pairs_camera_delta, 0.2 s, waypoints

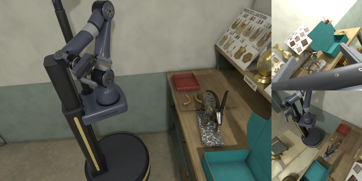R -141 -76 702, 88 32 -36, -45 81 -39, 110. Base. Camera 792, -10 -80 -59

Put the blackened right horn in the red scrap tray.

position x=+1 y=+1 z=-1 rotation rx=+0.1 ry=-0.1 rz=+0.1 | base forward=+9 left=-26 turn_left=+0.0
